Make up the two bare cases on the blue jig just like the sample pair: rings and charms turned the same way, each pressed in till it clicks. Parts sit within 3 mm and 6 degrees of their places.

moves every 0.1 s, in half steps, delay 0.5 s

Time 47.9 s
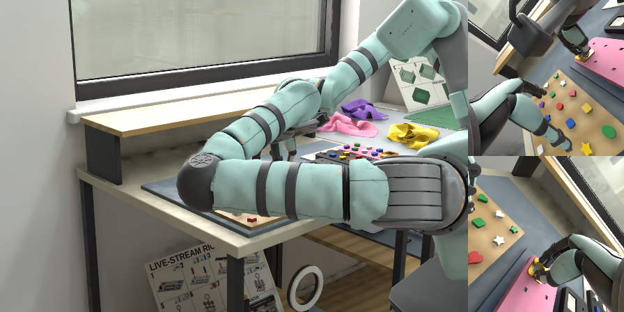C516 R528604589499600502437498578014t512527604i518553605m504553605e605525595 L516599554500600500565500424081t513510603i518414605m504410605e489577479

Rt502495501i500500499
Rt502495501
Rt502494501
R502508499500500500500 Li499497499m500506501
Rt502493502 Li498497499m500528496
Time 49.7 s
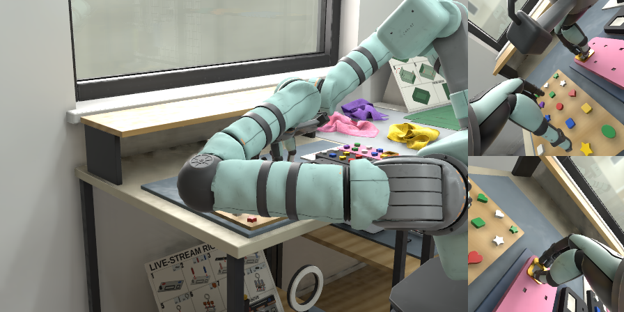C516 R528604589499600501437499578020t513524605i518556606m503556605e605525595 L516599554500600500565500424056t513509604i513417606m505464563e489577479

R522478505500482500500t499507500 Lt500493499
R535484507500474500500t500503500 Lt500490500i500505500
R546490508500468500500 Lt500489500i500504500
R551494511500466500500 Lt500497500i500502500
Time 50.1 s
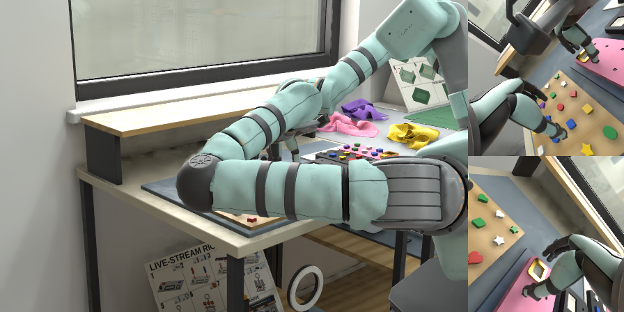C516 R528603589499600501436499577055t514502604i518570605m503569605e606525596 L516598554499600502565502424036t513496605i513432606m505464562e489577479

R551498511500464500500 Lt500497500i500507499
R550498509500464500500 Li500501500
R551498511498466501500 Lt500495500
R553498511498466499500 Lt500497500i500501500
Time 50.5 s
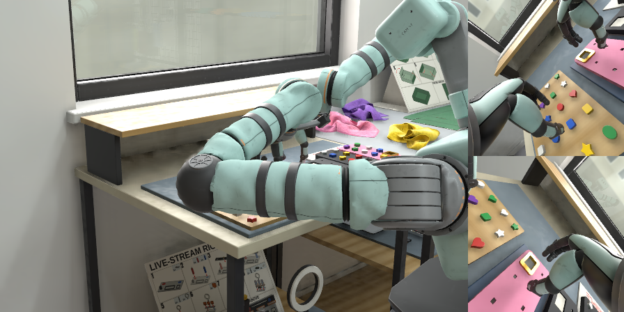C516 R535600590499600501422498563048t513509604i518570605m503569605e618526602 L516599554499600502565502424023t513487605i513439606m505464562e489577478

R553498511499466498500 Lt501492498i501507498m500500499
R550498509499466498500 Lt500498500i500501500m500499500
R550498509499464498500 Li500497500
R550498509499464498500 Li499495501m500500501
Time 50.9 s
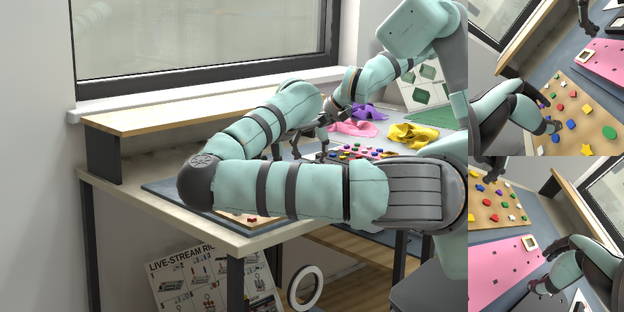C516 R548600593498600501407498536048t513509604i518570605m503569605e635532610 L516599554499600502565502424018t513483605i513442605m505464562e489577478

R550498509499466498500
R550498509500466500500
R550498509500464500500
R550498509499464498500
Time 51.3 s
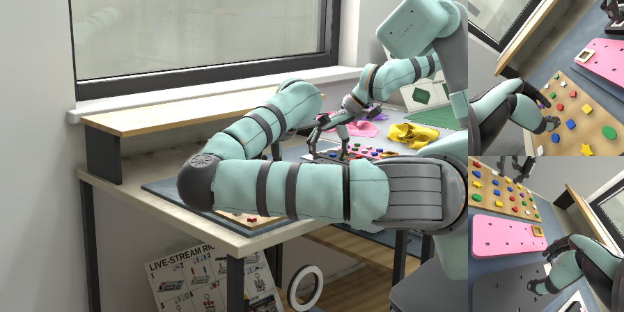C516 R559600596498600500400498510048t513509604i518570605m503569605e651539613 L516599554499600502565502424015t513480604i513443605m505463562e489577478

R550500509499464498500
R550502509499464498500
R548504510499464498500
R548508510499464498500
